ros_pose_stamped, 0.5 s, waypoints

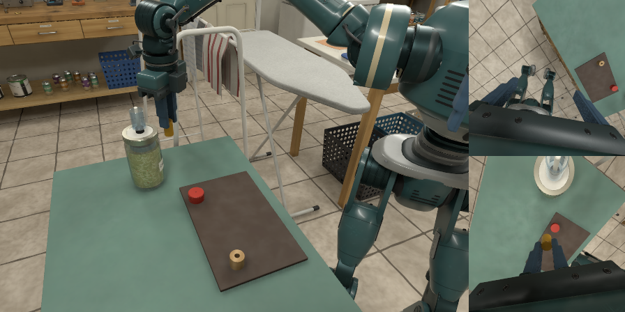R 293 -604 259, 0 -1 -100, -100 1 0, 20. L 350 -44 402, 0 0 -100, 0 -100 0, 110. Base. Camera 794 -226 598, -75 -32 -58, -40 92 1
right_pose: {position: {x: 0.2926, y: -0.6037, z: 0.2589}, orientation: {x: 0.705, y: -0.709, z: 0.006, w: 0.004}}
right_gripper: {position: 0.0197}
left_pose: {position: {x: 0.3497, y: -0.0442, z: 0.4020}, orientation: {x: 1.000, y: 0.000, z: 0.000, w: 0.001}}
left_gripper: {position: 0.1100}
base: {forward: 0.0000, left: 0.0000, turn_left: 0.000}

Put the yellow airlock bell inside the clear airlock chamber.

right_pose: {position: {x: 0.2533, y: -0.7121, z: 0.2935}, orientation: {x: 0.705, y: -0.710, z: 0.007, w: 0.007}}
right_gripper: {position: 0.0001}
left_pose: {position: {x: 0.3500, y: -0.0440, z: 0.4020}, orientation: {x: 1.000, y: 0.000, z: 0.000, w: 0.000}}
base: {forward: 0.0000, left: -0.0001, turn_left: 0.000}
